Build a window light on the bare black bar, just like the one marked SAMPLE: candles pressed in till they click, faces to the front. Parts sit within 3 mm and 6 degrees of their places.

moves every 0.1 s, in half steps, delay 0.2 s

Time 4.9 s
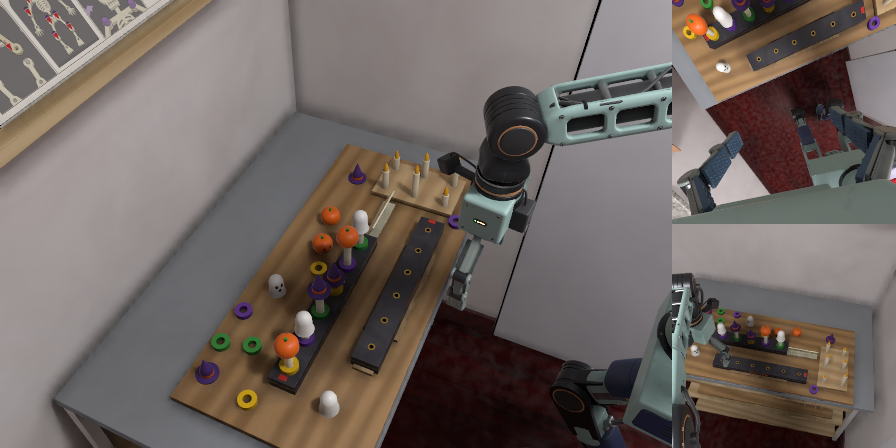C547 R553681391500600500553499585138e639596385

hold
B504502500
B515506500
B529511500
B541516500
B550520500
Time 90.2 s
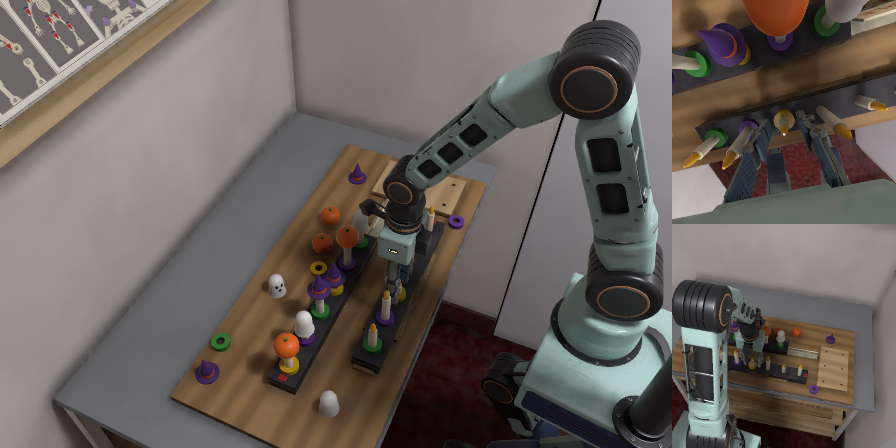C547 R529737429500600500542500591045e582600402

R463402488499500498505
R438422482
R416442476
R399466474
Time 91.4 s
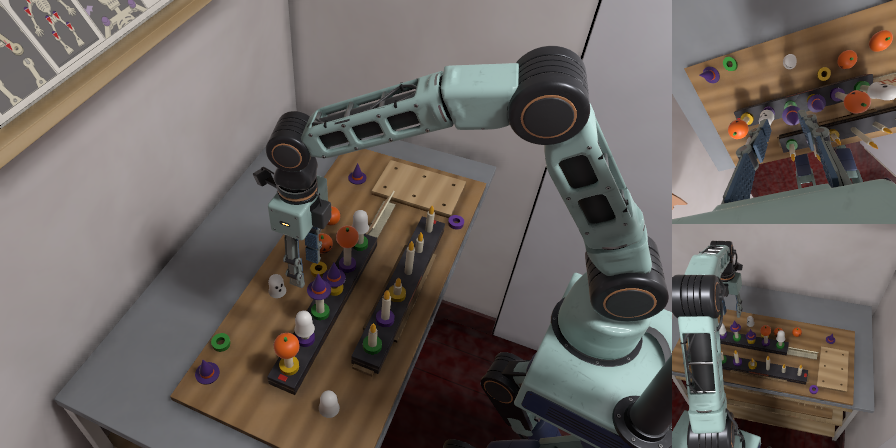C547 R479709416501600500542500591050e557612400

R395508472
R398528472
R407548473
R428572482501498502500
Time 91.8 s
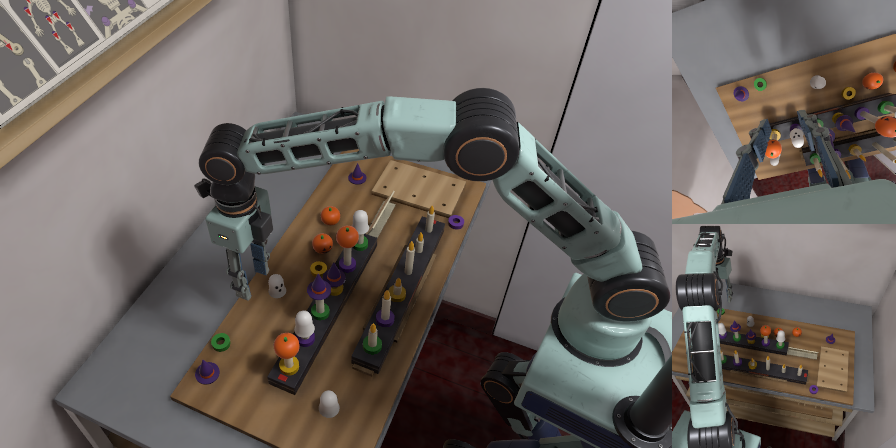C547 R456711409501600500542500591050e539630399

R450592488
R472604493
R489602499
R497576502
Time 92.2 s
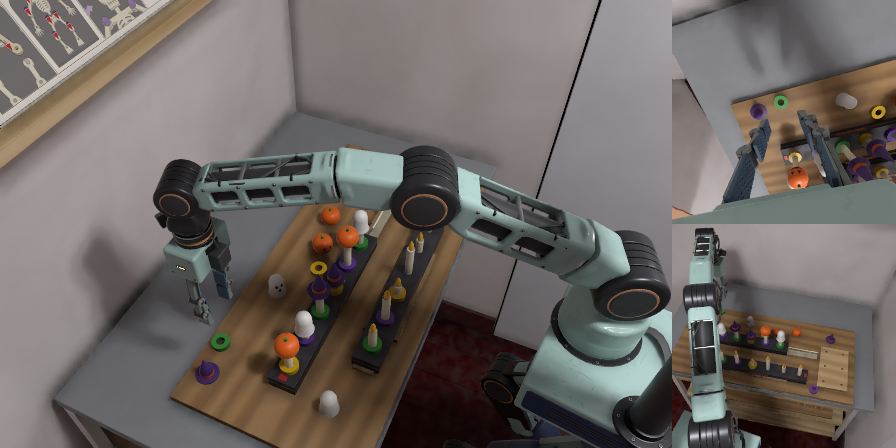C547 R443725406502600500542499591050e529646398

R500550503500500503500
R500522503
R501506502
R500500500
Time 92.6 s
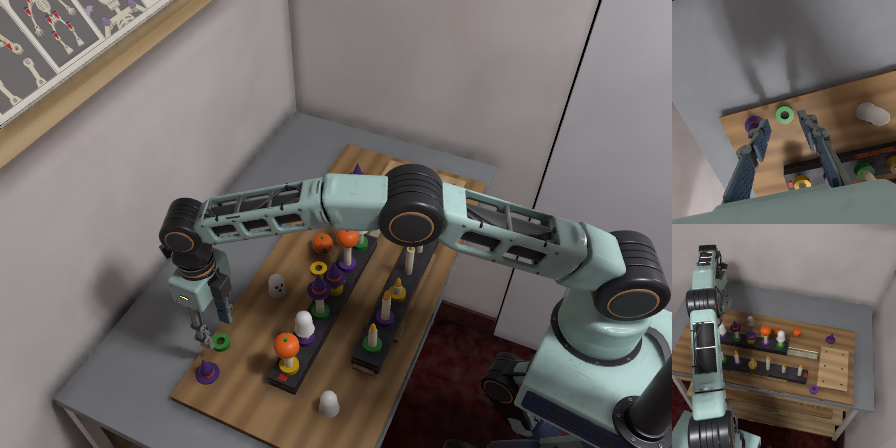C547 R441742405501600500542500591050e526652398

hold
R500500500
hold
hold
R501516502
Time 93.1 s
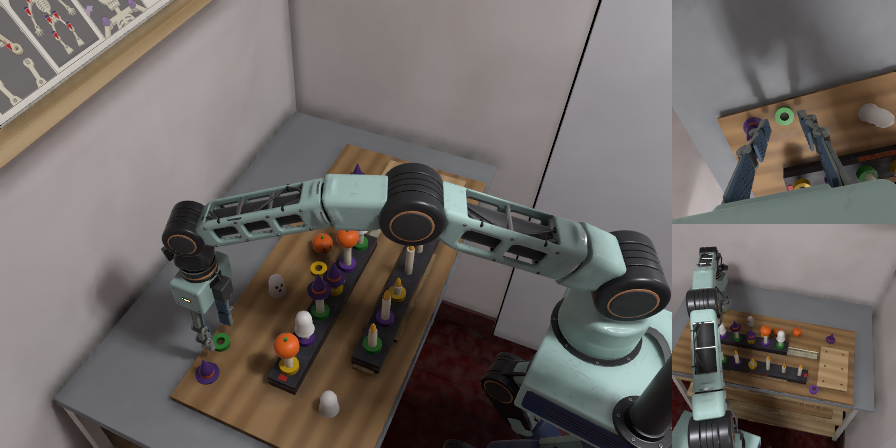C547 R441743405500600500542500591050e526652398

R501530502
R500538503
R498532501
R500518500
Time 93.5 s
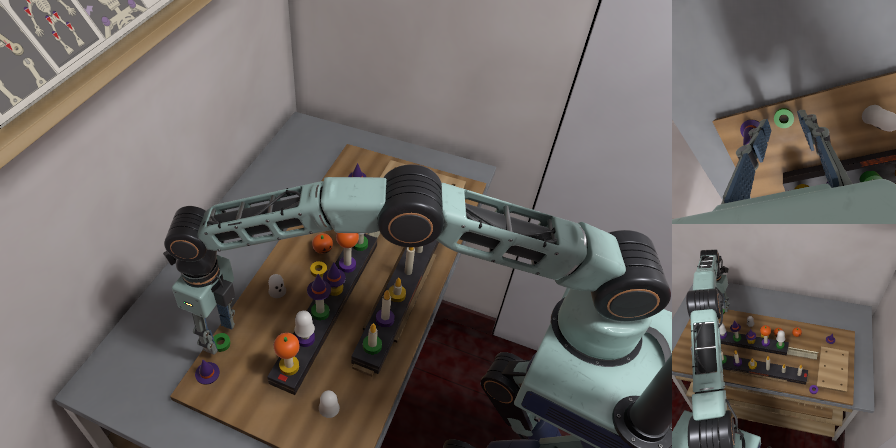C547 R441748406500600500542500591050e526654398

hold
R500500500
R500500500500500500478
hold
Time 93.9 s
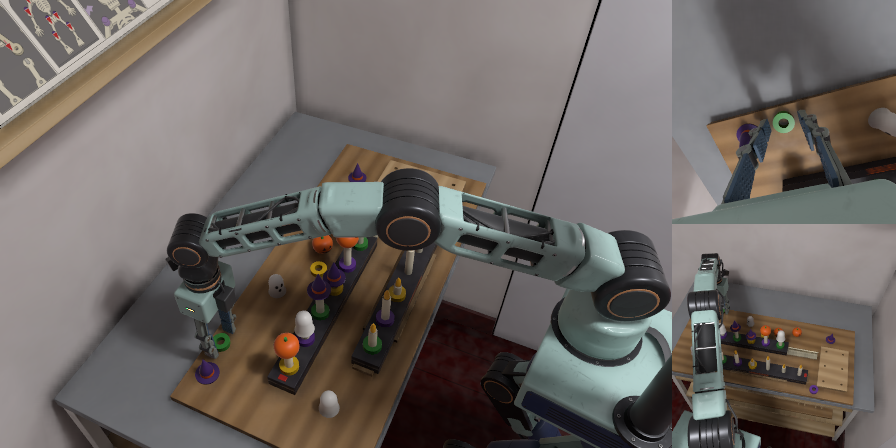C547 R441750406500600500542500591050e525655398

hold
hold
hold
hold
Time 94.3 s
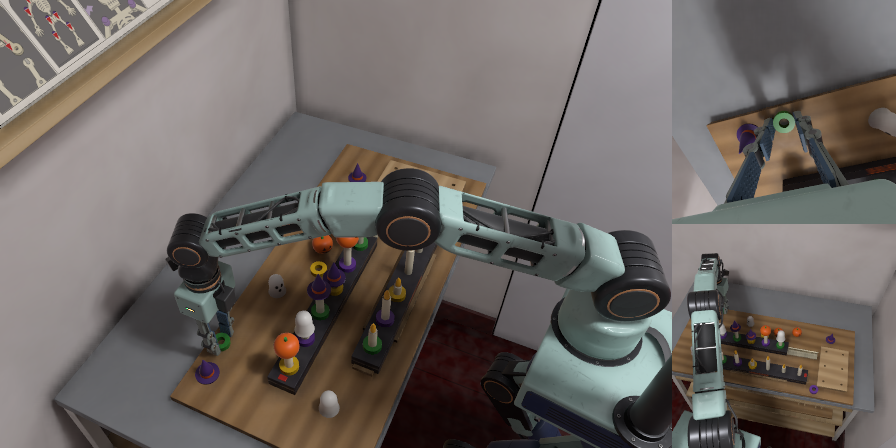C547 R441750406500600500542500591035e525655398

hold
R500500500500500500490
hold
hold
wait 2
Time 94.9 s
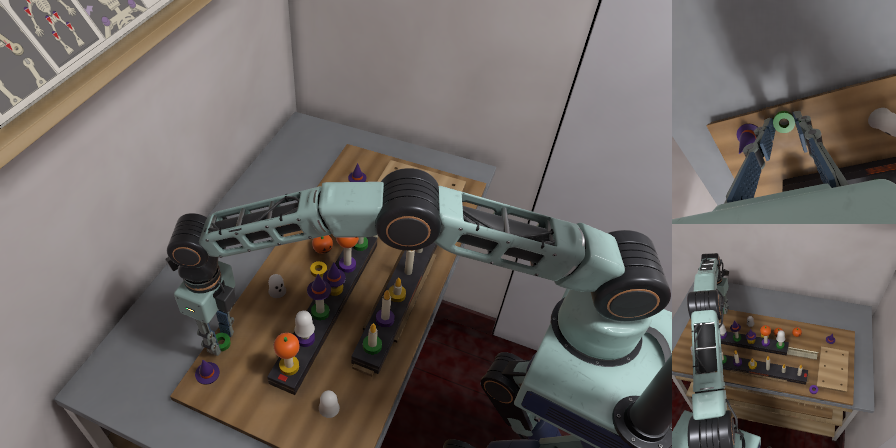C547 R441750406500600500542500591034e525655398

R500486500
R501466502
R509436506
R518416514
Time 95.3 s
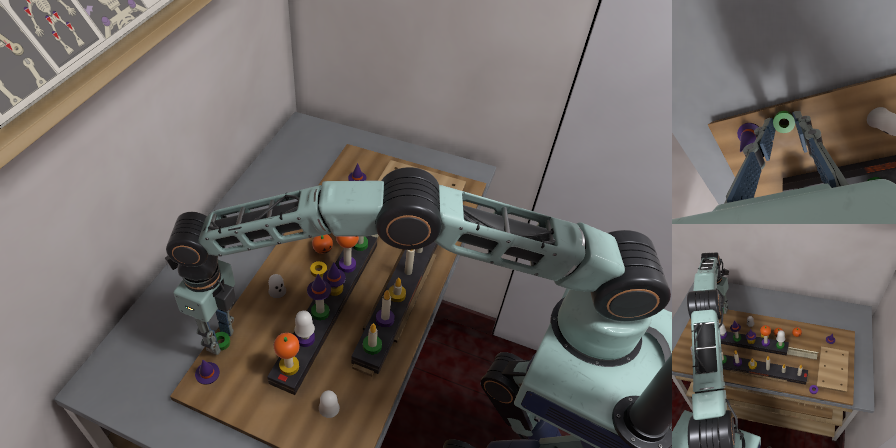C547 R441747406500600500542500591034e526653398

R537410525
R552420535
R565438546e553418510
R577454554
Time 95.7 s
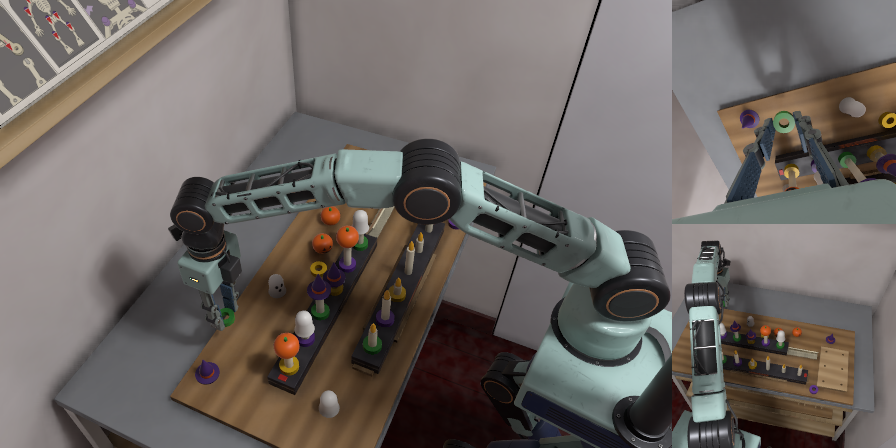C547 R449729411499600500541500591034e534637400

R583468555
R586472560
R588474556
R587476551
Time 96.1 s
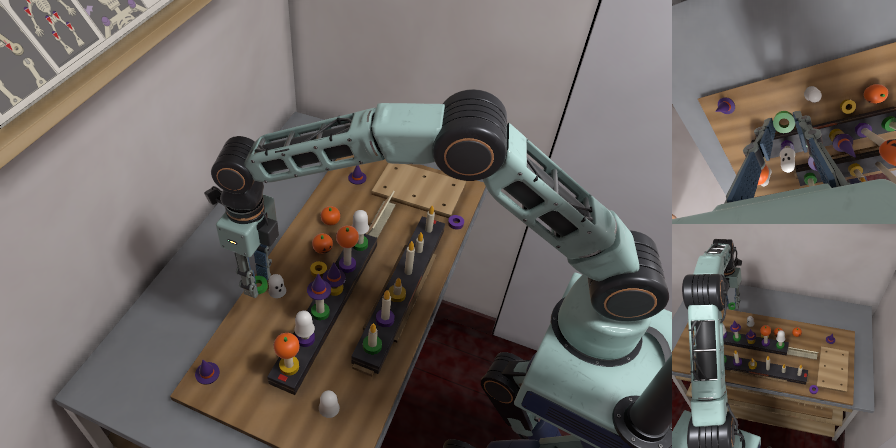C547 R466721423499600500541500591034e547621403

R589476547
R593476542
R594476537
R597476534
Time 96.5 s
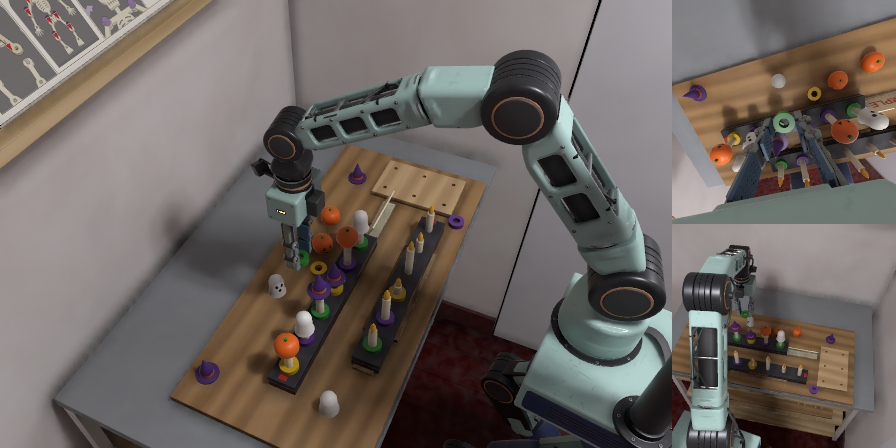C547 R486715433499600500541500591034e562610406

R599476527
R601476523
R599476520
R600478519
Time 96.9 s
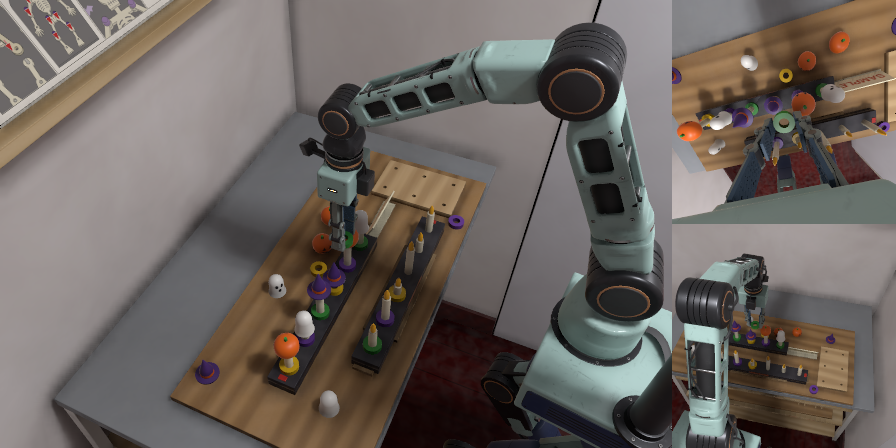C547 R508710439499600500541500591034e579601404

R602480518
R596486517
R574514514
R547542509500502497500
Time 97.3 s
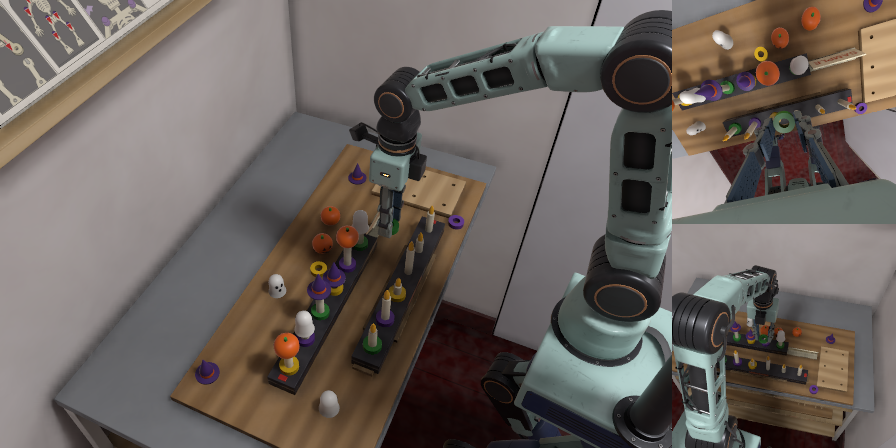C547 R529706443499600500541500591034e595596399

R522550506
R507538502
R500520500
hold
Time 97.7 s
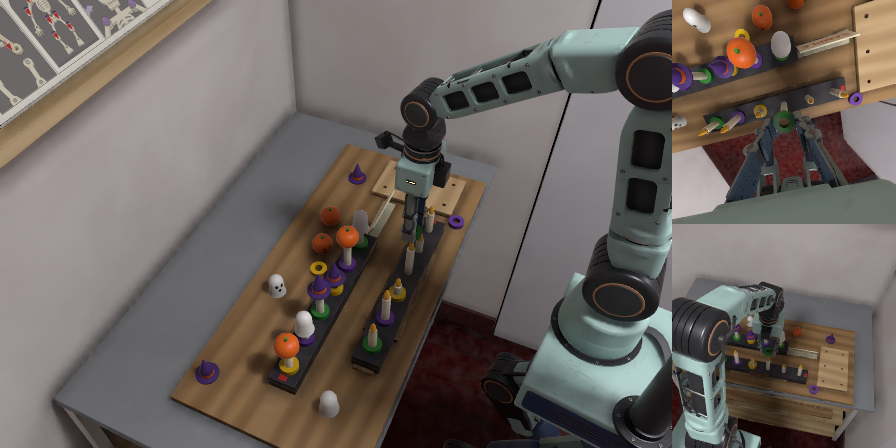C547 R536715444501600500542500591034e595596400

hold
R500500500
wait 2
R500512500
R500526500
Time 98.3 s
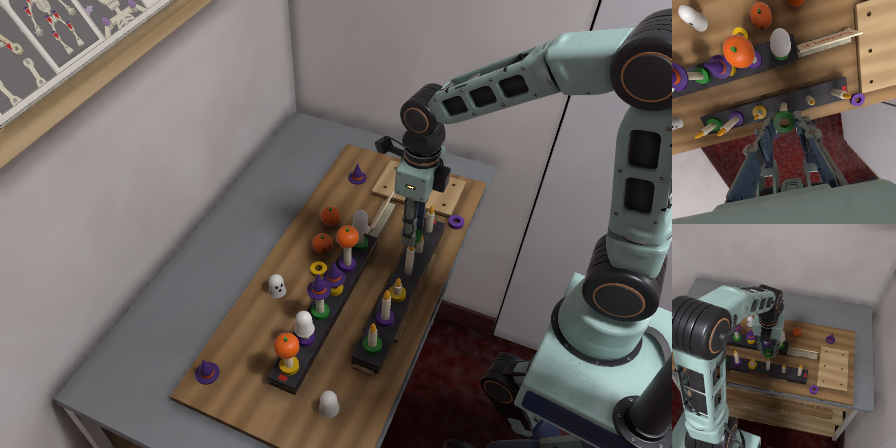C547 R536716444500600500542500591034e594596401

R500534500
R500536500
R500538500
R500542500
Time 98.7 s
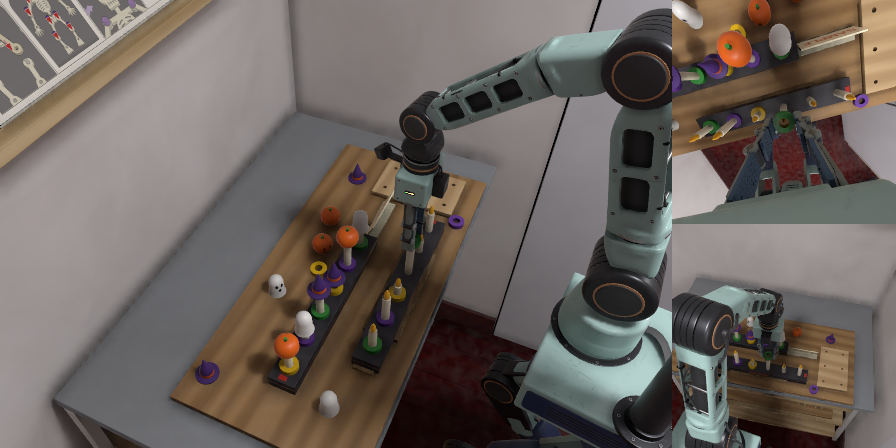C547 R536720444501600500542500591034e592597402

R500552500
R500560500
R500560500
R500554500
